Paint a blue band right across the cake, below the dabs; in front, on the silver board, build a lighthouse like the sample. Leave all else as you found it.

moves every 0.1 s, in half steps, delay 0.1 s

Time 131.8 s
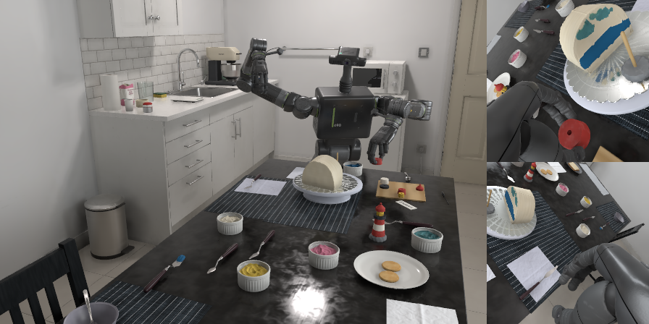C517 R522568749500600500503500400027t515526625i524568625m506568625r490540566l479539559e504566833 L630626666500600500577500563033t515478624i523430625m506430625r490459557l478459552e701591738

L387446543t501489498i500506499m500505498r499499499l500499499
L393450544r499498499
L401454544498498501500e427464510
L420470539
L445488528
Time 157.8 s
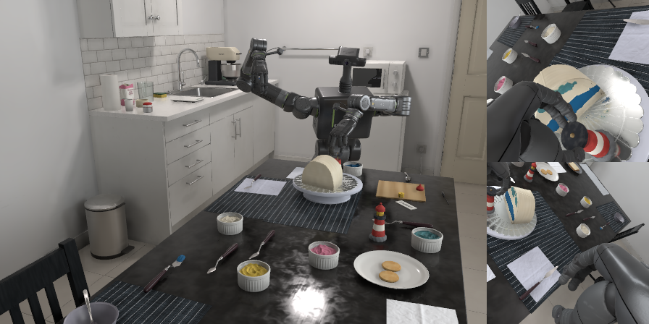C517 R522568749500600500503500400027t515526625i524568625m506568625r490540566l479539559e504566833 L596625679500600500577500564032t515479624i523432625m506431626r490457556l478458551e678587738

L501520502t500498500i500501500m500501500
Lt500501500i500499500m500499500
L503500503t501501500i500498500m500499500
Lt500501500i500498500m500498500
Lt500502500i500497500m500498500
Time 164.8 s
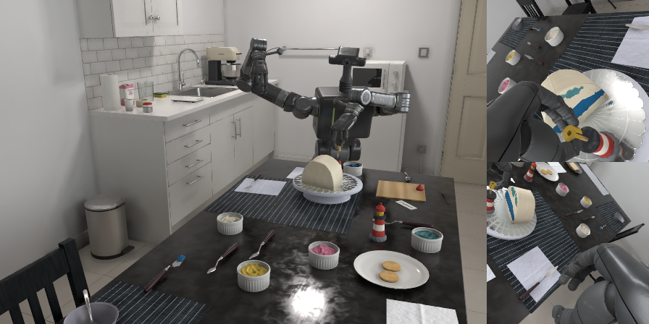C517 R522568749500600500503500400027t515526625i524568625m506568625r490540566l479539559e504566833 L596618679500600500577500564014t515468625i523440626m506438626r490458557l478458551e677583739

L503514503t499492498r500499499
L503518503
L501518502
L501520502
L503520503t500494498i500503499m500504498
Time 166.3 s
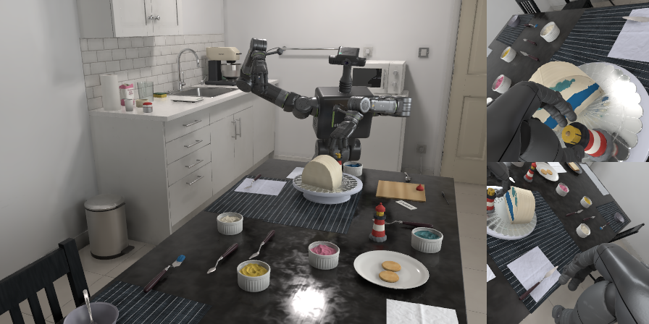C517 R522568749500600500503500400027t515526625i524568625m506568625r490540566l479539559e504566833 L596625679500600500577500564033t515477625i524430626m506429626r490460561l478460555e678587738

Lt500500499r500500502l500500503
L503496503r500500502l500500502
Lr500500502
Lr500500502
Lr500500502
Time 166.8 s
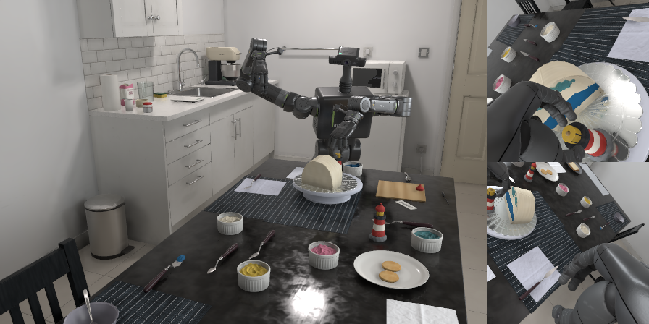C517 R522568749500600500503500400027t515526625i524568625m506568625r490540566l479539559e504566833 L596625679500600500577500564033t515477624i524430626m506429626r490460564l478461559e679587738

L503486503
L503470503
L507446502
L514428501e492460509
L540440495t500504501i500496500m500496500
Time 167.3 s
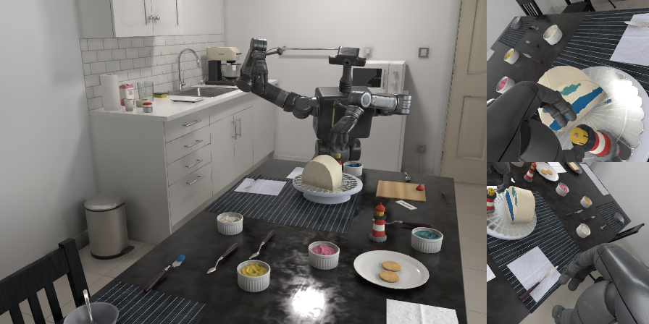C517 R522568749500600500503500400027t515526625i524568625m506568625r490540566l479539559e504566833 L597616679500600500577500564033t515477624i524430626m506429626r490460566l478461559e678582739

L579486491
L611528485t500503500
L622546486e610530496
L619546489500502500500e605530506
L618548491e598532511
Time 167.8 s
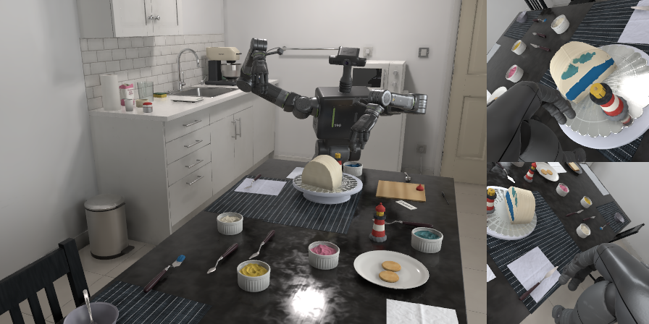C517 R522568749500600500503500400027t515526625i524568625m506568625r490540566l479539559e504566833 L622621675500600500577500564040t515481624i524426626m506425626r490460566l478461559e701586739

L615546494e589534516
L615548497e586536521
L618552497e584536525
L618554497e578536531
L615552500e574536534
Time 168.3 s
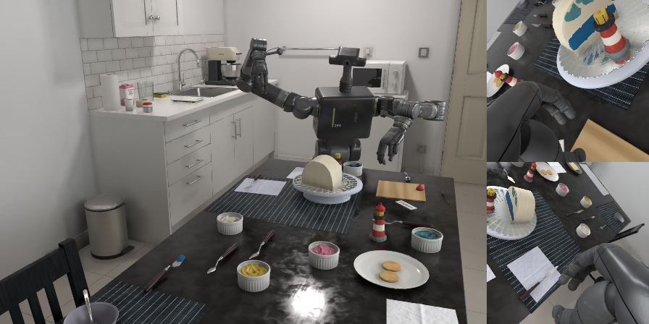C517 R522568749500600500503500400027t515526625i524568625m506568625r490540566l479539559e504566833 L652634674500600500577500563040t515481624i524426626m506425626r490460566l478461559e724595745

L615550502e568534537
L610554506e562534536
L608550503e556530539
L589544506e543526532
L566530504e529518525
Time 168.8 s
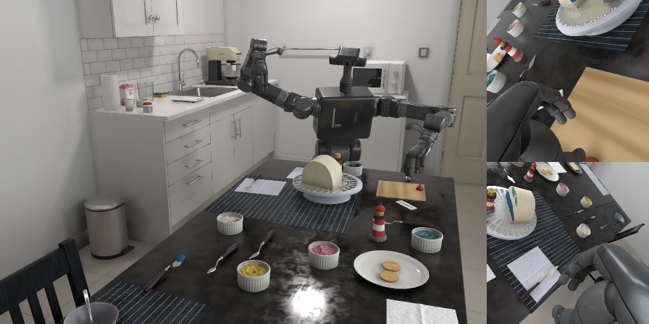C517 R522568749500600500503500400027t515526625i524568625m506568625r490540566l479539559e504566833 L679647675500600500577500564040t515481624i524426626m506425626r490460566l478461559e739603754

L538516505
L518508503
hold
hold
hold
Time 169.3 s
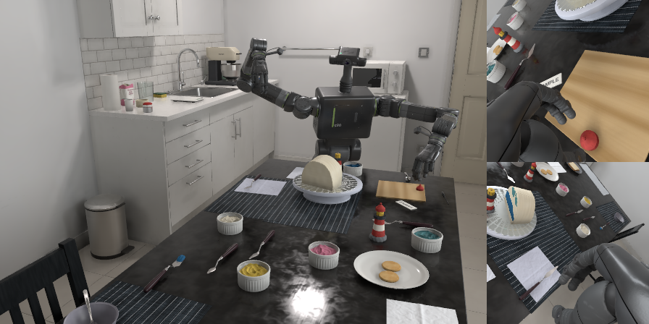C517 R522568749500600500503500400027t515526625i524568625m506568625r490540566l479539559e504566833 L684650675500600500577500563040t515481624i524426626m506425626r490460566l478461559e741605756

hold
hold
hold
hold
hold
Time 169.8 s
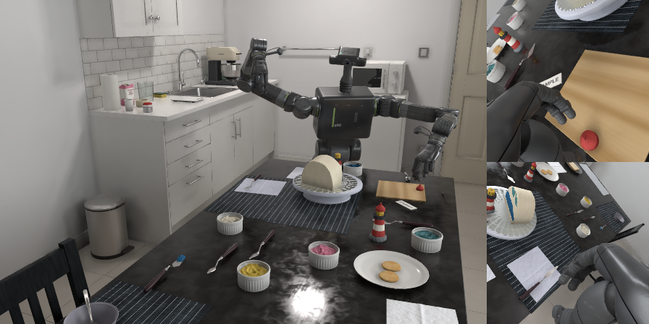C517 R522568749500600500503500400027t515526625i524568625m506568625r490540566l479539559e504566833 L684650675500600500577500563040t515481624i524426626m506425626r490460566l478461559e741605756

L500512503
L500528503
L503542503
L503544500t500497500i500503500m500503500
L501538502t500495500i500506500m500506500
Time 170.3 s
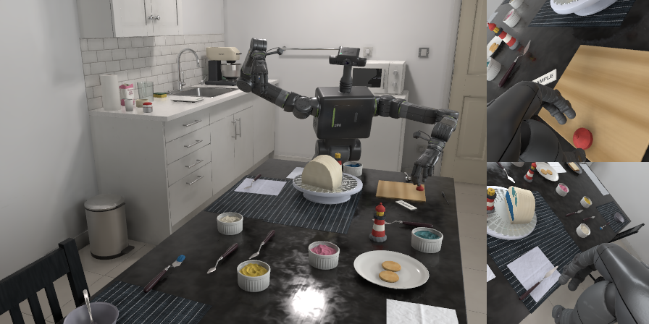C517 R522568749500600500503500400027t515526625i524568625m506568625r490540566l479539559e504566833 L684656675500600500577500563040t515481624i524426626m506425626r490460566l478461559e741607756

L500528503t500495500
Lt500496500i500506500m500506500
L501504502t500496500i500506500m500506500
Li500506500m500506500
L501498502t500496500i500506500m500506500
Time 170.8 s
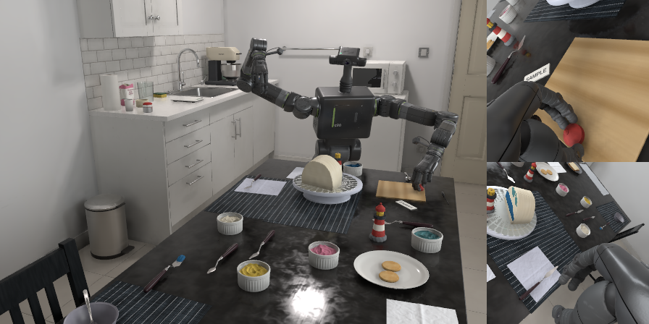C517 R522568749500600500503500400027t515526625i524568625m506568625r490540566l479539559e504566833 L684661675500600500577500563025t515475624i524435626m506435626r490460566l478461559e740610757

Lt500499500i500502499m500501499
Lt500494499i499502499m500502499
Lt501489498i499503499m500504498r500500497l500500498
L501488502t501489497i499504499l501500497
L501470502t501492498r500500497
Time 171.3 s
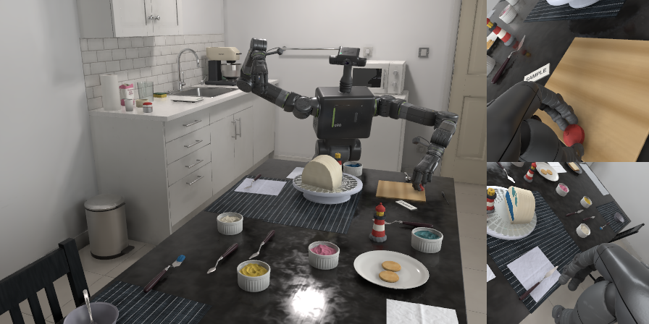C517 R522568749500600500503500400027t515526625i524568625m506568625r490540566l479539559e504566833 L684661675500600500577500563023t515474624i524436626m506435626r490460564l479461557e741610757

L494446500t500493498r500500497l501499498e500472497
L482428500r500500497l500500498e492464488
L453424498l500500498e478462480
L420428495r500500497l500500498e459466467
L397434493e442466460
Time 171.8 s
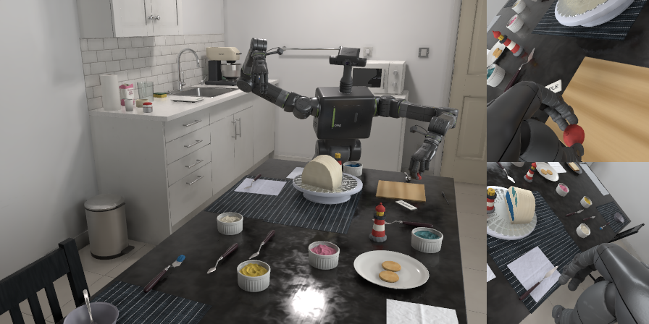C517 R522568749500600500503500400027t515526625i524568625m506568625r490540566l479539559e504566833 L674645674500600500577500563023t515474624i523437625m506436625r490460560l479460554e736602753

L388442495r500499498l500499498e434468459
L385438498e428464461
L389444502e425466464
L389444502r499499499l500499499e424466470
L386446505e416466472
